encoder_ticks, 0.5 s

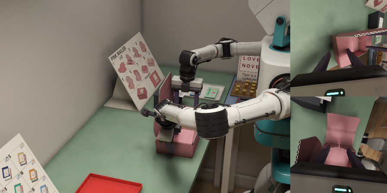R joints 71 35 -74 106 -103 99 -21, 431 -134 80, 0 0 -100, -100 2 0, 71. L joints 97 51 -114 106 117 -46 37, 436 109 80, -1 -56 -83, -2 -83 56, 68. Torso joints 352. Base. Camera 155 1489 969, 25 -86 -44, -96 -27 -1
2859,2442,1205,3253,871,3176,1812,71,3153,2631,746,3255,3384,1527,2472,68,352,0,0,2048

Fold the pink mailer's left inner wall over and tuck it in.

2855,2442,1202,3248,870,3173,1808,71,3235,2418,685,3236,3258,1472,2740,64,351,0,0,2048
